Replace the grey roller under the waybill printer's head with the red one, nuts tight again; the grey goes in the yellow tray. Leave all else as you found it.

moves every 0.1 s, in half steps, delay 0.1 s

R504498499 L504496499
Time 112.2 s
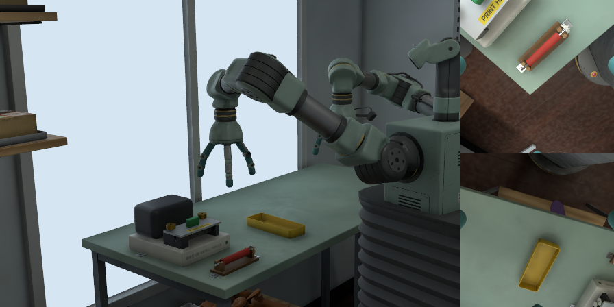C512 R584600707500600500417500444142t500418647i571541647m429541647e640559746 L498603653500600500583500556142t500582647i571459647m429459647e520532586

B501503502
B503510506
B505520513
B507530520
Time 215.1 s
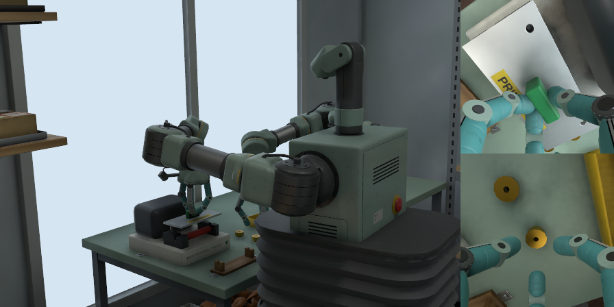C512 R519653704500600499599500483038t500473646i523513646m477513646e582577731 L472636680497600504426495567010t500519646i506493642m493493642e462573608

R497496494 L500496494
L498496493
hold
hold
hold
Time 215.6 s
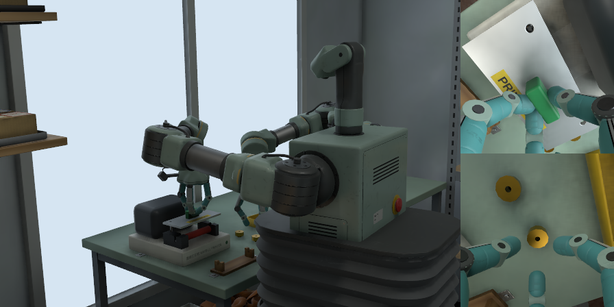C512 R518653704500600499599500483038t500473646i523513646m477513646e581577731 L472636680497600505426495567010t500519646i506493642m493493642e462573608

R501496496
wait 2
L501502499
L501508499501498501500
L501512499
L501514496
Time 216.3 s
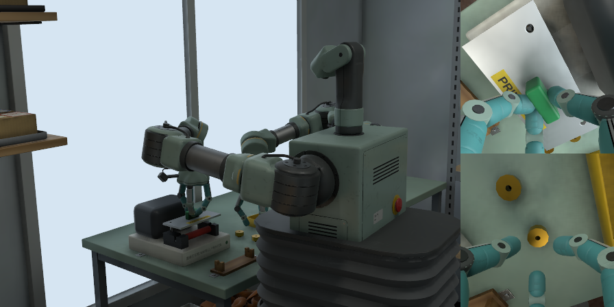C512 R518653704500600499599500483038t500473646i523513646m477513646e581577731 L472637680497600505425494566010t500519646i506493642m493493642e462573608

hold
L501504496
hold
hold
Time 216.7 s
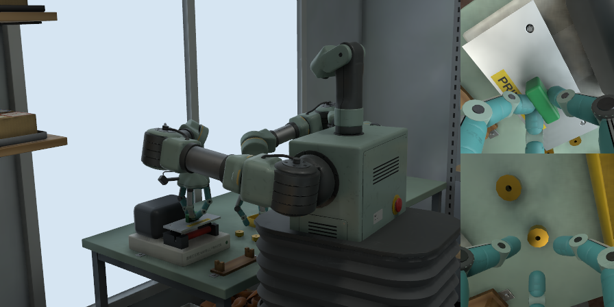C512 R518653704500600499599500483038t500473646i523513646m477513646e581577731 L472639680496600505425494566010t500519646i506493642m493493642e461574608

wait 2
R501514499501500501500 L500504497
R501530499 L500510497
R501544499503500500500 L500516497
R501548499 L500518497
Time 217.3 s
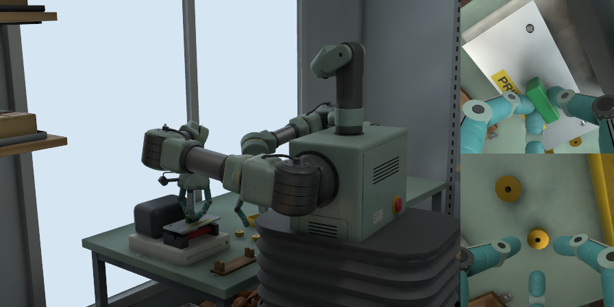C512 R518656704500600500599500483038t500473646i523513646m477513646e581579731 L472640680496600505425494566010t500519646i506493642m494493642e461576608

R501546499 L501512496
R503540497
R500526497
R500514497
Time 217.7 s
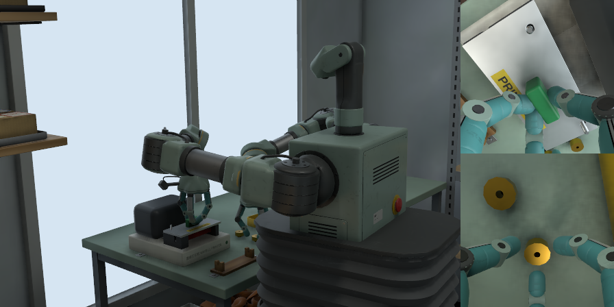C512 R518662704500600500599500483038t500473646i523513646m477513646e580583731 L472642680496600505425494566010t500519646i506493642m494493642e461577608

hold
hold
hold
hold
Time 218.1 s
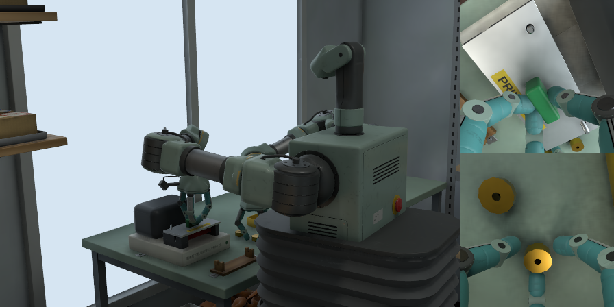C512 R518664704500600501599500483038t500473646i523513646m477513646e579584731 L472642680496600505425494566010t500519646i506493642m494493642e461577608

Rt500505500i496498500m504498500 L501498499t500492497i496504497m504504497
Lt500501500i499500500m501500500
Rt500505500 Lt500502500i501499500m499499500
Rt500504500i496498500m504498500 Lt500503500i502499500m497499500
Rt500501500i499499500m501499500 Lt500503500i503499500m496499500
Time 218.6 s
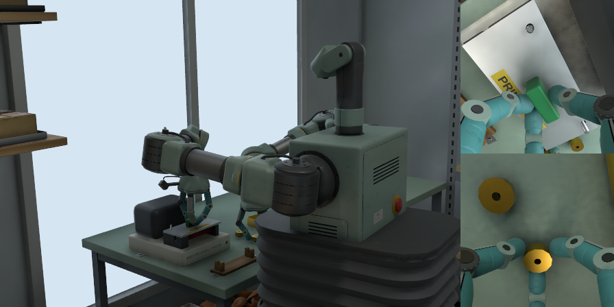C512 R518664704500600501599500483028t500479646i519511646m481511646e579584731 L472642680496600505425494566014t500522647i507491643m492491643e461577608

Rt500504498i494497498m506497498 Lt500505500i509496502m491496502
Rt500501500i499499500m501499500 Lt500503500i512496503m489496503
Rt500505498i494497497m506497497 Li511497503m490497503
Rt500509497i489494495m511494495 Lm493499502
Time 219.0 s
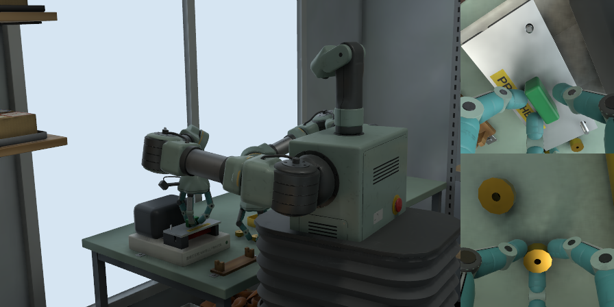C512 R518664704500600501599500483025t500480646i518510646m482510646e579584731 L472643680496600505425494566028t500526647i516488645m484488645e461577608

Rt500511495i487493493m513492493 Li504499501
R503484497500498500500t500510496i488493494 L501486496
R503464497500494500500m512493494 L501466496m498499501
R501438499500474500500t500509496 L500436494i501500500
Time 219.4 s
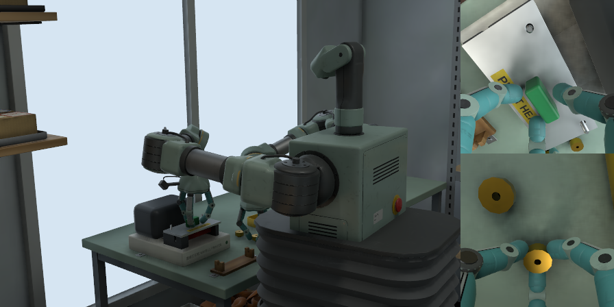C512 R518663704500600500599500484022t500481646i517510645m483510646e580583731 L472641680496600505425494566035t500526647i521487646m479488646e461576608

R500416497500440500500 L497408489
R500400497500406500500 L483404465
R501388496500380500500 L460422428499500499500
R496386496500366500500 L439446394497500497500
